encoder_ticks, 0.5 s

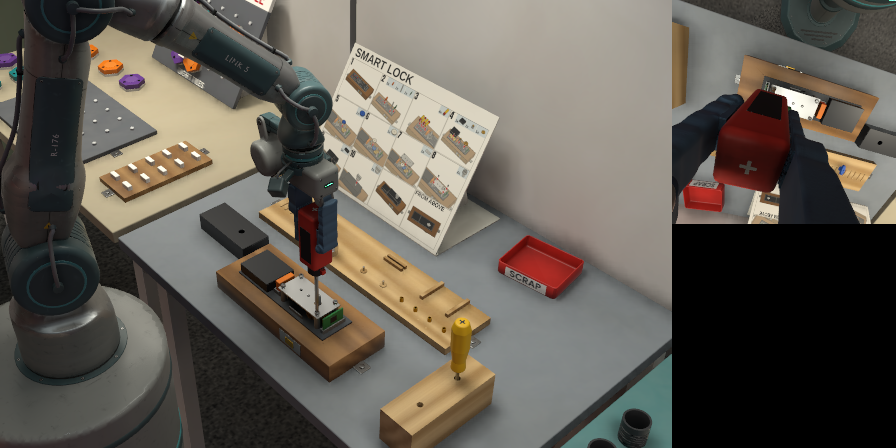R joints 29 8 124 -1 48 -18, 377 -198 243, -1 -1 -100, 20 98 -1, 41. Torso joints 249. Camera -527 -959 1158, 63 49 -61, 61 -79 -1
2382,2135,3461,2039,2596,1848,41,249

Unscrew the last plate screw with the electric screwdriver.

2456,2125,3405,2043,2661,1770,32,249
